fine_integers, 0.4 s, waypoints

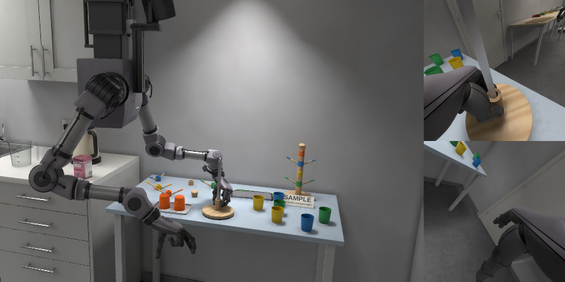R 303 -328 914, 17 -17 -97, 97 22 13, 96, tips 15 -12 123, 26 105 124, 5 106 125, -11 40 66, -27 37 59. L 429 274 853, -24 -35 -91, -79 61 -2, 23, tips 16 -27 125, 22 -65 125, 5 -66 125, -12 -43 56, -28 -40 51. Base. Camera 469 -1487 1568, -5 97 -22, 100 5 3
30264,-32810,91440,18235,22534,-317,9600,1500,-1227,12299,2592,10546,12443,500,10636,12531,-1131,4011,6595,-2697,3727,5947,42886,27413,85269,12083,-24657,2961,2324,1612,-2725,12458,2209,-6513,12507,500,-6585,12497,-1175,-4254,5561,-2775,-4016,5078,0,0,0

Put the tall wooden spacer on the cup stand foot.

30264,-32809,91440,18199,22547,-309,9600,1499,-1201,12307,2591,10539,12445,500,10631,12533,-1117,3957,6636,-2688,3729,5938,42894,27428,85219,12109,-24677,2939,2627,1622,-2549,12427,2212,-6761,12537,500,-6683,12490,-1153,-4184,5623,-2733,-3942,5144,5,15,2
